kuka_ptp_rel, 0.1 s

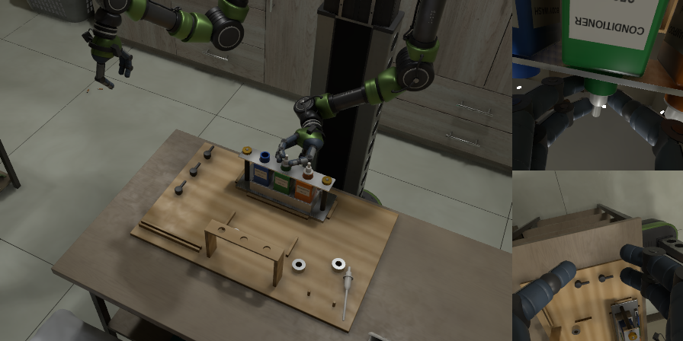R joints 37 18 108 16 -98 154, 479 -501 322, -14 1 -99, -99 9 14, 39, tips 0 -28 145, 12 28 147, -12 28 146. L joints -70 -8 69 -87 -101 34, 405 1 171, 98 -15 9, 16 99 -5, 16, tips 0 17 146, 12 -19 147, -12 -11 148. Torso joints 785. Base. Camera 1427 415 1298, -61 -31 -73, -46 89 1

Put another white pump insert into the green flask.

R: GRIP(39.6)
L: PTP_REL {A1 0.23, A2 -0.85, A3 2.59, A4 -0.44, A5 0.11, A6 -1.78}
L: GRIP(22.5)
L: SET_thumb({thumb_x 0.0, thumb_y 1.5, thumb_z 0.2})
L: SET_index({index_x 0.0, index_y -1.2, index_z 1.0})
L: SET_middle({middle_x 0.0, middle_y -1.4, middle_z 0.2})
